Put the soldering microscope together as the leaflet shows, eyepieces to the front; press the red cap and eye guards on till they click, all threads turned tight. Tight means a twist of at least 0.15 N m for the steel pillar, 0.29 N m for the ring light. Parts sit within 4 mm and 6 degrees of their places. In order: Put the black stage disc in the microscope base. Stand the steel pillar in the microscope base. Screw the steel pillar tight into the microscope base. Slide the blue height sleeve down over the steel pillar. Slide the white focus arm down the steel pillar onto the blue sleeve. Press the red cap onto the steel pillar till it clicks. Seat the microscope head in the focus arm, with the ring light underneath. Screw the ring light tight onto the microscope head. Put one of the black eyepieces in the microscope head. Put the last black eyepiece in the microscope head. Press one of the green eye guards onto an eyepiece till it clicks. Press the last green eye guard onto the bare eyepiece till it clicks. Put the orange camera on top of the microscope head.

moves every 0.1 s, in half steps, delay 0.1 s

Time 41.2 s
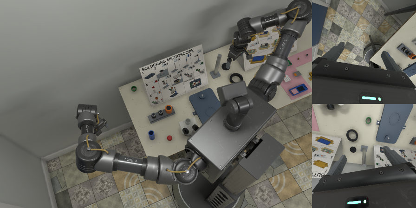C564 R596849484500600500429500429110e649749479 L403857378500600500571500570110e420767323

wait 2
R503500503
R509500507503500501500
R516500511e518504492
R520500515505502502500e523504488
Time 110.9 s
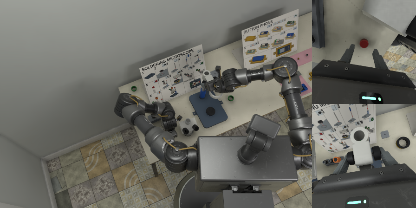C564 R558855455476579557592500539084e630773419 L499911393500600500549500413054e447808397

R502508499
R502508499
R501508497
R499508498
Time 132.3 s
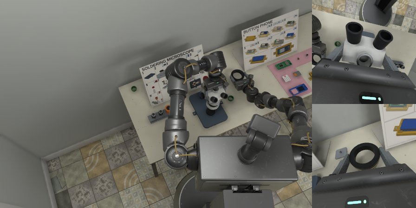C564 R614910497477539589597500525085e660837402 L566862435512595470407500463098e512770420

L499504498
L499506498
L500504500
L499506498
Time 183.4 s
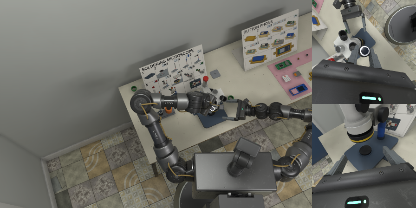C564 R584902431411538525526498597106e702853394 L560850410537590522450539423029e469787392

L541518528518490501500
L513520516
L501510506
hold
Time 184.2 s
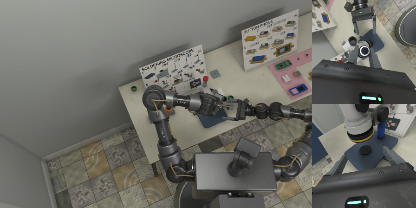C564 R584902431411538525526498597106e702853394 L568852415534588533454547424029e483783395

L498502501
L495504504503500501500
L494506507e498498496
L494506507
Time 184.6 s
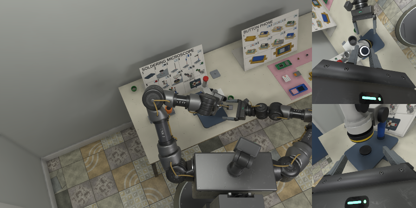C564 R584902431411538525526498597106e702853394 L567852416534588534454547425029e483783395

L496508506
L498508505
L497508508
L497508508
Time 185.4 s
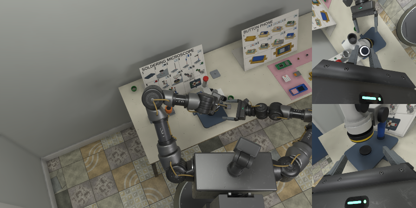C564 R584902431411538525526498597106e702853394 L566855418534588534454547425029e482785397

L497508508
L496508506
L496508506
L496508506
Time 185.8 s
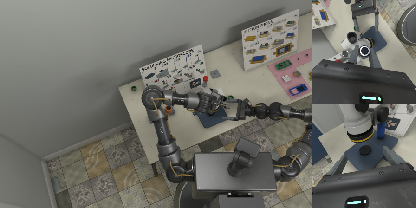C564 R584902431411538525526498597106e702853394 L565857420534588534454547425029e481787398

L498506505
hold
L500500500
hold
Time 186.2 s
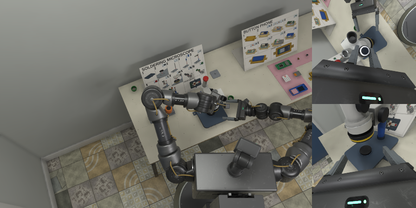C564 R584901431411538525526498597106e702853394 L565858420534588534454547425029e481788398

hold
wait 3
L500500500500500500513
hold
hold
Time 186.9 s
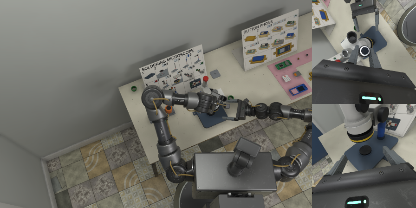C564 R584902431411538525526498597106e702853394 L565858420534588534454547425029e481787398

hold
L500500500
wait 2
L492480491
L482458484500500500504
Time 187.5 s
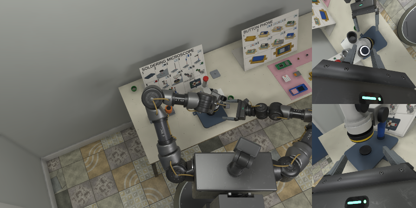C564 R584902431411538525526498597106e702853394 L565858420534588534454547425042e481787398

L464448478499498498500
L448458481496496495500
L424498496489492490500
L407542512482488484500
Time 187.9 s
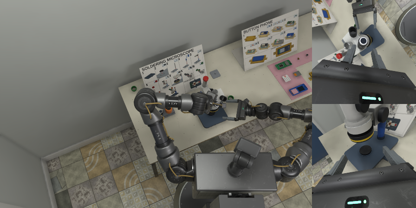C564 R585902431411538525526498597106e702853394 L558849416535587533456547423046e473785392

L395574524479486481500e374596487
L389582526477486482500
L389582525477486482500
L389582525477486482500
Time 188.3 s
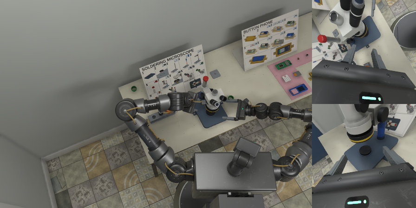C564 R584902431411538525526498597106e702852394 L537863421544587524469540413046e450801389

L389582526476484484500
L387584525476484484500
L389584525476486484500e439572441
L389584525474486485500e457558451
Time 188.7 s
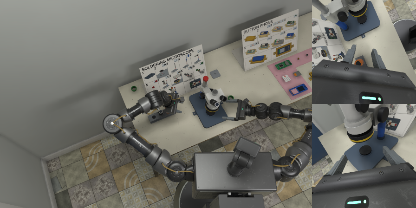C564 R584902431411538525526498596106e702853394 L514879426552584515483527405046e431822379

L389582526475486487500
L389580526475486487500
L397576523476488489500
L410564519479490492500
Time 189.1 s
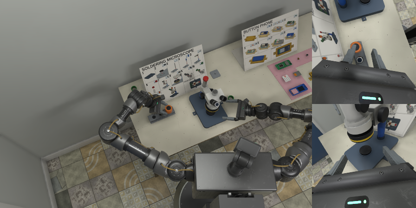C564 R584902431411538525526498596106e702853394 L492895431560580505493511401046e424833370

L433550516482492495500
L455534511488494497500
L478516505495496498500
hold
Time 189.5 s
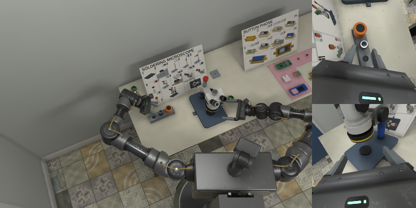C564 R584902431411538525526498596106e702853394 L480905434563578499498500400046e424837372

hold
hold
hold
L512514502
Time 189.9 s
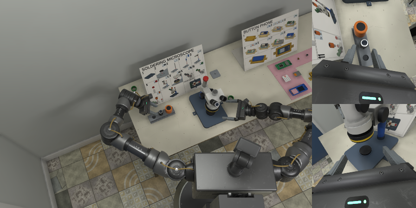C564 R584902431411538525526498597106e702853394 L479905433563578500499500400046e424837372

L522526501
L532536499498500501500
L532534499
L528532499
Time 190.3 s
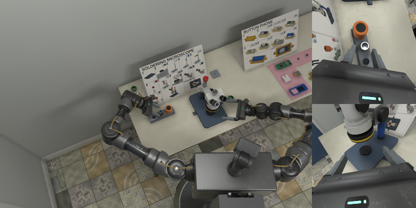C564 R584902431411538525526498597106e702853394 L484910434563578499499500400046e425839373

L522526499e506506508
L513516499
hold
hold
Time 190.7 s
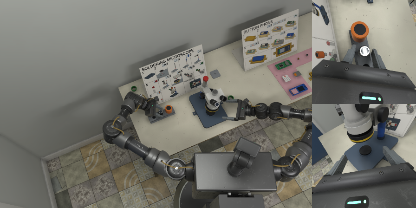C564 R584902431411538525526498597106e702853394 L488915433563578499499499400046e426841375

L500500500500500500472
hold
hold
hold
hold
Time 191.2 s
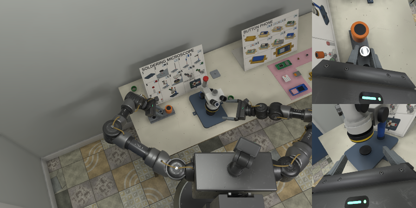C564 R584902431411538525526498597106e702853394 L488915433563578499499499400030e426841375

hold
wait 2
L500474500
L500448500
L500424500
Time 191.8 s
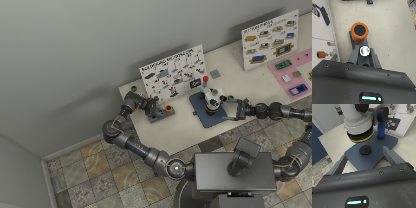C564 R584902431411538525526498597106e702853394 L488912434563578499499500400029e426841375

L502416499
L504408500502502499500
L506402499503502501500
L511390500e505450496
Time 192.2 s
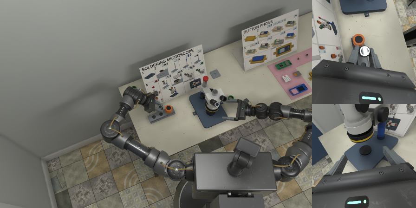C564 R584902431411538525526498597106e702853394 L488895434563578500499501400029e425835373

L513380499503500501500e507446495
L515372500505502502500e510444498
L519374498505502502500e514438498
L527376497507502501500e520426496
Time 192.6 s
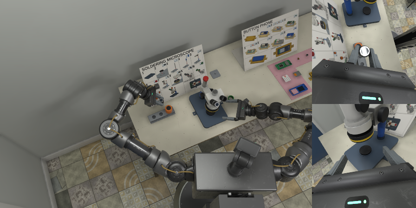C564 R584902431411538525526498597106e702853394 L490871433562579502498504400029e426825372

L538380497510502502500e523422492
L551386493512502503500e525426493
L566396491513502505500e528436499
L585412489516502506500e531448506
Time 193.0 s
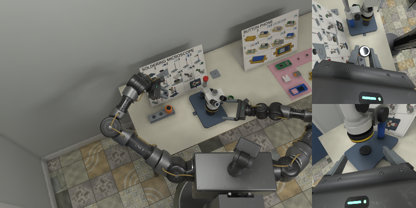C564 R584902431411538525526498597106e702853394 L499848432560580507497510401029e431810371

L599426487518504505500e534454513
L612444486520504506500
L617460484523504507500
L621478482524504509500
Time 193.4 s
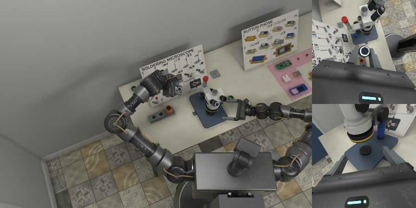C564 R584902431411538525526498597106e702852394 L519834430556582516494523403029e438800374

L621490482524504509500
L624498483521504508500
L624504483522506510500
L621512482522506510500
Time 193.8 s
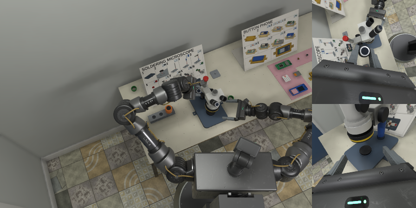C564 R584902431411538525526498597106e702853394 L543832427551582527490537408029e450792381

L621520482523504512500
L617532484523504512500e619456533
L613542484521504513500e628460527
L598558485521504513500
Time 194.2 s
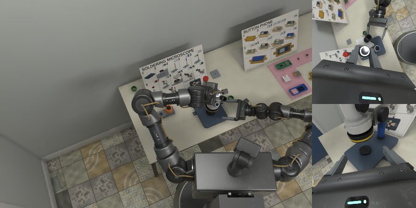C564 R584902431411538525526498597106e702853394 L567837423545581538483549415029e471783390

L580568489518504512500
L553564492512502508500
L531548495507502506500
L510526498
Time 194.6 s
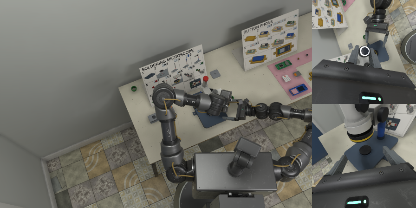C564 R585902431411538525526498597106e702853394 L582850421540580545478556421029e494780395

L501510497503500501500
hold
hold
hold
